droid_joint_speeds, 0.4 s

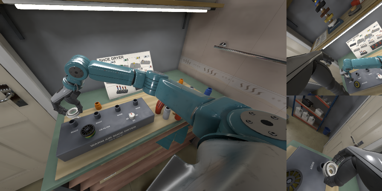R joints 87 20 -66 84 73 -71 6, 568 -8 163, 0 0 -100, 59 81 0, 51, tips 15 13 125, 21 79 126, 4 79 125. L joints 155 -13 -76 42 -84 110 -121, 402 -78 548, 0 0 -100, -100 0 0, 96, tips 15 12 123, 21 -106 124, 4 -106 125. Torso joints 280. Base. Camera 142 -56 494, 57 -51 -64, -67 -74 0

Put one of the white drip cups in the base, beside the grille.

[0.07, -0.12, -0.06, -0.03, -0.01, 0.02, 0.09, 0.62, 0.000, 0.000, 0.000, 0.000, 0.000, 0.000, 0.000, 0.000, 0.000, 0.00, 0.00, 0.00, 0.00, 0.00, 0.00, 0.00, 0.00, 0.000, 0.000, 0.000, 0.000, 0.000, 0.000, 0.000, 0.000, 0.000, 0.001, 0.000, 0.000, 0.000]
